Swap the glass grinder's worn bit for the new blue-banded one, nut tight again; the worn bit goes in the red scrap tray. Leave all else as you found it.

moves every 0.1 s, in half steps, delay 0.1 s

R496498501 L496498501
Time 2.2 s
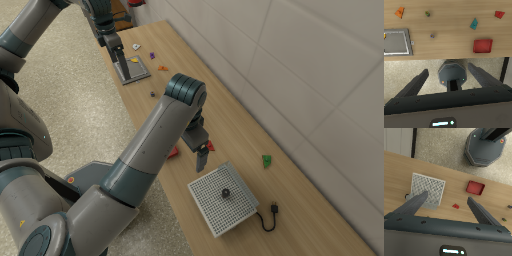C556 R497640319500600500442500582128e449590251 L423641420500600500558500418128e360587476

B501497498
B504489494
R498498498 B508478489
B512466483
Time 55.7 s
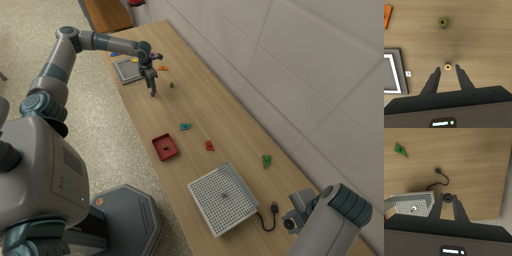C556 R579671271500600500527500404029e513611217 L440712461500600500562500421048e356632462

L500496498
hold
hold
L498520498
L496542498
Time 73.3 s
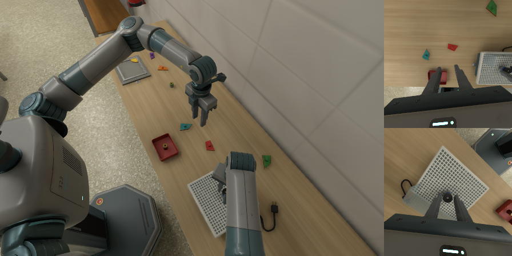C556 R534692302500600500409500542039e514609221 L509667371500600500562500421042e444603426

R498498500500360500500
R498498500500360500500e504516504
R498498500500358500500
R498498500500358498500
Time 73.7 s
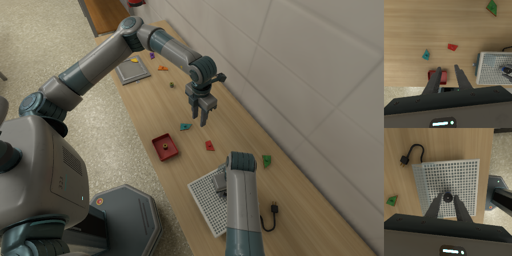C556 R534692302500600500408500462039e514612221 L509667371500600500562500421042e444603426

R498498500500358498500e504518504
R498498500500358500500
R498496500500358500500e502510504
R498498500500358500500
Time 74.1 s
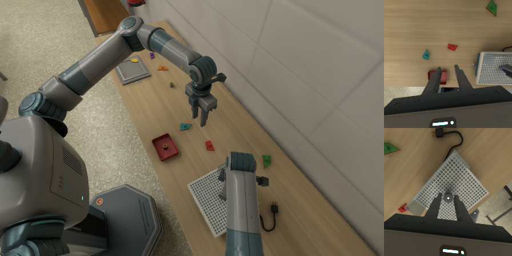C556 R535692302500600500467500406039e515614220 L509667371500600500562500421042e444603426

R496498500500360500500
R496498498500364500500e502512502
R498498500500374500500
R498498500500404498500
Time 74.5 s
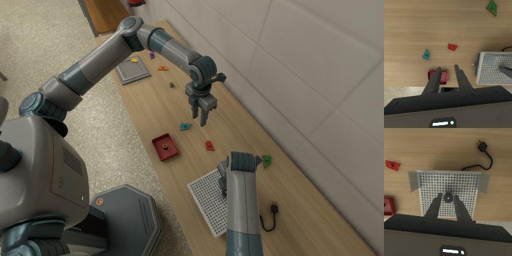C556 R534692302500600500547500412039e515616220 L509667371500600500562500421042e444603426

R498498500500444498500
hold
R498498500500494500461
hold
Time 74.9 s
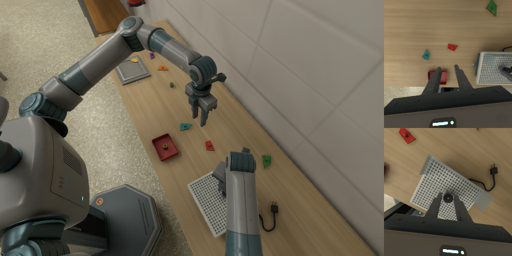C556 R535692302501600500579500439039e515617220 L509667371500600500562500421042e444603426

hold
hold
hold
R496498500500526500500
R496498500500566500500e501494506
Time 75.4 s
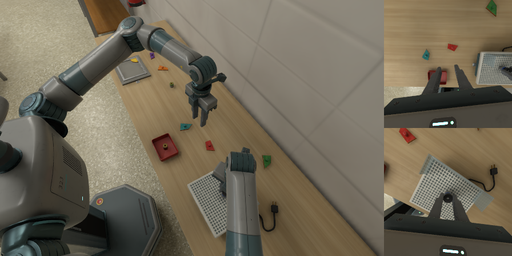C556 R535692302500600500580500440028e515617220 L509667370500600500562500421042e444603426

R496498500500604500500
R496498500500626500500
R496498500500636500500e501492508
R496498500502640500500
